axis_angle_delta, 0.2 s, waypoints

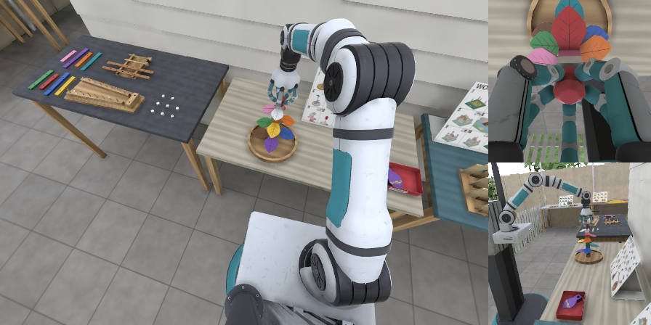R 664 198 1035, -1 0 -100, -86 -51 0, 32, tips 0 -24 145, 23 -7 146, 14 19 146, -14 19 146, -23 -7 146. Camera 6 203 1649, 47 11 -88, 23 -97 0

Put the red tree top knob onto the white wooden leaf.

position: 0.0 0.0 0.0; rotation: -0.34 -0.39 0.86 0.2; gripper: 1.8; thumb: 0.0 0.2 -0.1; index: -0.3 0.1 -0.1; middle: -0.2 -0.3 -0.1; ring: 0.2 -0.3 -0.1; little: 0.4 0.1 -0.1
